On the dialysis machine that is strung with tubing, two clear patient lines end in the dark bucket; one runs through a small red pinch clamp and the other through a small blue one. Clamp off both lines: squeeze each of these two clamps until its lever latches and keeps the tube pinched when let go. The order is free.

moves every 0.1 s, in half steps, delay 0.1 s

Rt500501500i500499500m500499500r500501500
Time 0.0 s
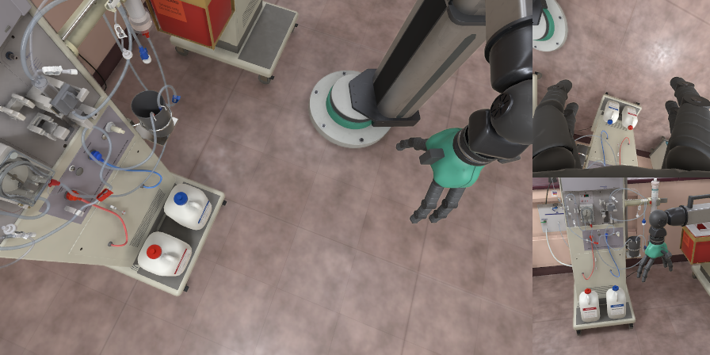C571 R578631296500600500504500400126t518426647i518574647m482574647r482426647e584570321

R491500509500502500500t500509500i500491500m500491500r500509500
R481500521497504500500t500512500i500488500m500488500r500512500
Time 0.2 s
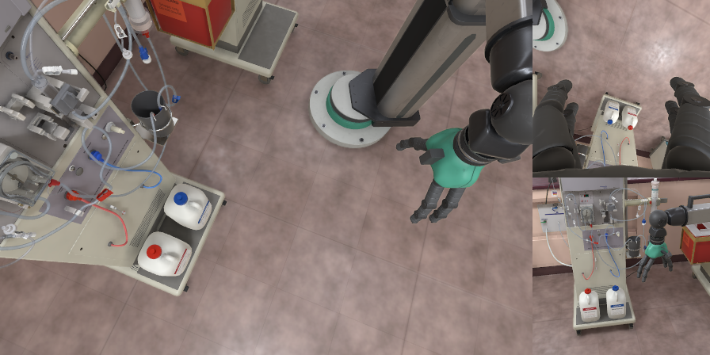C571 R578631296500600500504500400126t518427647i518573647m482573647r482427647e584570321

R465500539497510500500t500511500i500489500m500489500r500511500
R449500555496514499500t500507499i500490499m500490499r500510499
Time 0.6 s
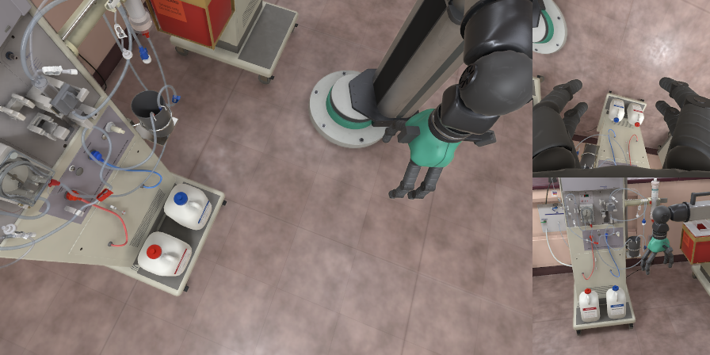C571 R569631306500600497495497400100t518441647i518557647m482557647r482443647e577570330

R427498569490528503500t500506500i500488500m500488500r500512500
R424498569490528503500t500507500i500489500m500489500r500511500
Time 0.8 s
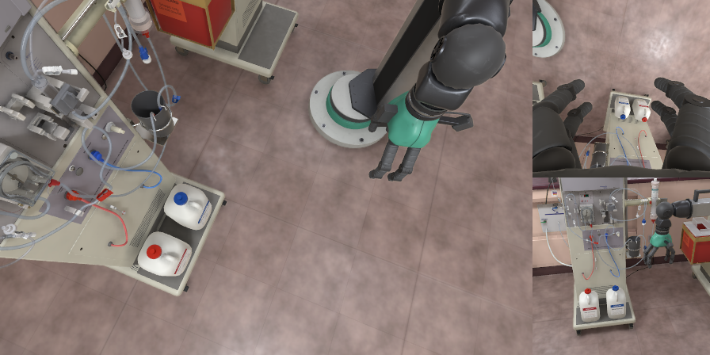C571 R559631315498600493483493402088t518445647i518549647m482549647r482451647e568570343

R424498566492530501500t500508500i500489500m500489500r500511500
R423498563490532503500t500509500i500488500m500488500r500512500
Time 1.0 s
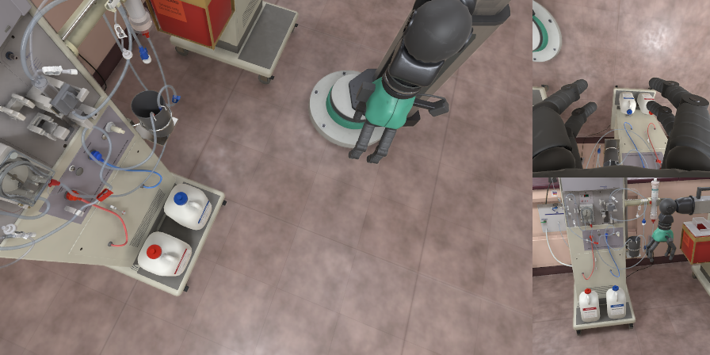C571 R552631321497599490474490404079t518449647i518544647m482544647r482457647e565570348

R422498562490532503500t500509500i500488500m500488500r500512500
R423496561489532502500t500509500i500488500m500488500r500512500
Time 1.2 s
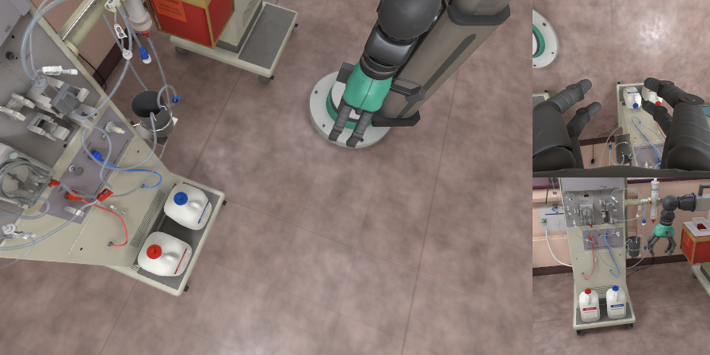C571 R543631328495599487463486408066t518455647i518537647m482537647r482463647e559570356

R423496561489532502500t500511500i500495500m500495500r500505500
R424496559490534503500t500512500i500495500m500495500r500505500
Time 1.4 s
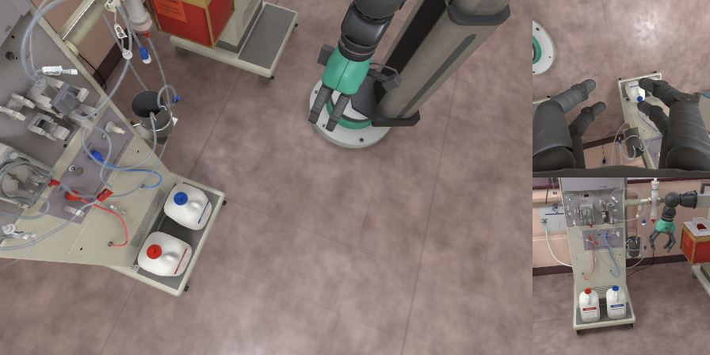C571 R535630334493598483452482414054t518460647i518530647m482530647r482470647e553570364

R421496557490534503500t500512500
R421494557489532502500t500508498i500483496m500483496r500517496
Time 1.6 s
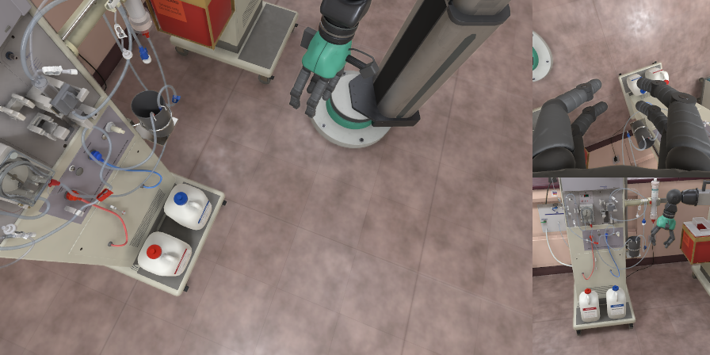C571 R526630341490598480441478422044t518468647i518528647m482528647r482472647e548570372

R419494556489532502500t500503500i500499500m500499500r500501500
R419494556490532503500t500501500
